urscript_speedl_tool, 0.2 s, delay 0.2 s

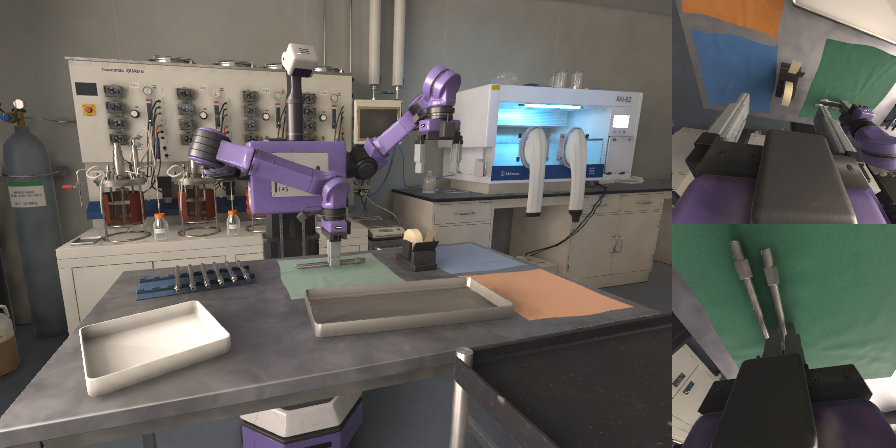R -7 311 996, 0 100 0, 28 0 -96, 9. L 267 49 972, 0 100 0, -96 0 -29, 94. Base. Camera 330, 0 20 98, 100 0 0

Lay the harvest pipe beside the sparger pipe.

speedl(in_tool([0.003, 0.001, 0.001, 0.00, 0.00, 0.00]), a=5) # right
rq_move(197) # right
speedl(in_tool([0.000, 0.000, 0.000, 0.00, 0.00, 0.00]), a=5) # left
rq_move(0) # left
set_base([0.000, 0.000, 0.00])
